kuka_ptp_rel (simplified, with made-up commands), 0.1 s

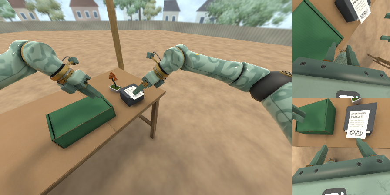R joints 107 40 -81 99 -103 68 -6, 626 -72 885, 26 59 -76, 73 -63 -24, 84. L joints 108 41 -76 90 -105 93 -4, 619 138 889, 9 -47 -88, -45 -81 39, 30. Torso joints 138. Base. Head -12 42. Camera 248 -17 1173, 73 -16 -67, -21 -98 0

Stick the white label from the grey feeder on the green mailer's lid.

R: PTP_REL {A1 -2.39, A2 1.01, A3 1.64, A4 0.61, A5 0.67, A6 -2.71, A7 3.83}
L: PTP_REL {A1 -0.01, A2 -0.01, A3 -0.01, A4 -0.05, A5 0.01, A6 0.00, A7 -0.04}
